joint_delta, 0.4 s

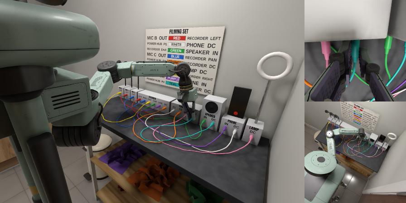R joints -44 106 82 105 -110 -77 -64, 718 -151 903, 10 -26 -96, 2 -96 26, 11. Torso joints 584. Base. Camera 59 -414 1252, 73 58 -37, 63 -78 3

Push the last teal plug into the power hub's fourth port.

R514495505470505495515489
